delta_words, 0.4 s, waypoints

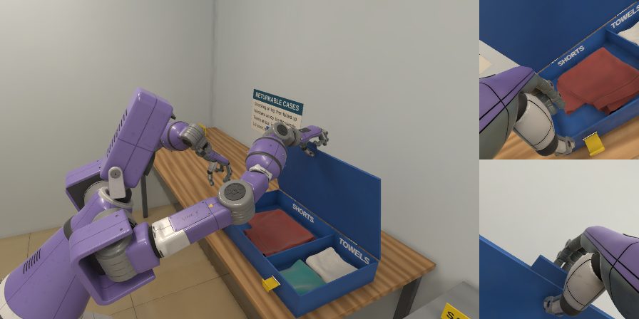R 311 356 1061, 59 73 33, 64 -68 36, 44, tips 15 17 124, 23 76 125, 6 76 125, -10 40 66. L -50 525 1080, 0 100 0, -87 0 -49, 43, tips 14 -18 124, 24 -76 126, 7 -76 126, -10 -40 66. Base. Camera 789, 2 37 93, 100 -6 0

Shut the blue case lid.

R right 1 tipaway 0 close 2t500500500i500500500m500500500r500500500 L right 1 away 1 tipleft 1 close 1t500499500i500501500m500500500r500499499 B490498500
